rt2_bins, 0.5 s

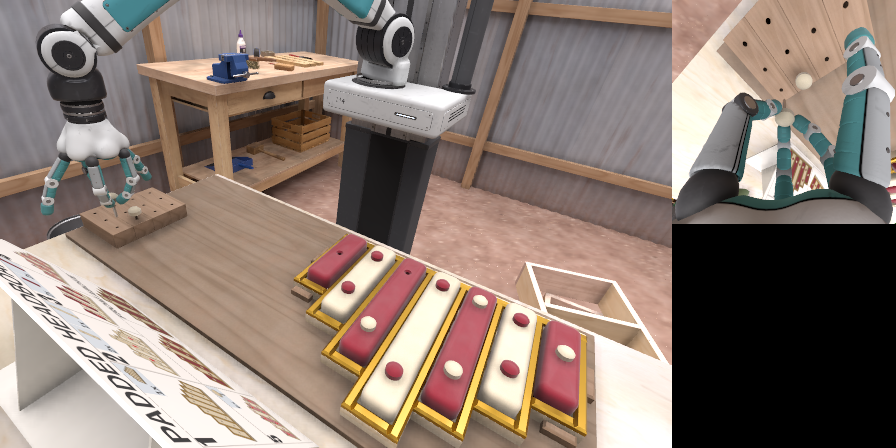R 688 -234 124, 0 0 -100, 0 100 0, 20, tips 0 -18 146, 95 -31 143, 11 15 146, -10 14 146, -91 -30 144. Base. Camera 961 424 474, -73 -41 -54, -54 84 9

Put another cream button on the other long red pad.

0 91 212 142 128 128 128 247 128 128 128 127 129 129 128 128 128 128 128 128 129 128 129 128 128 128
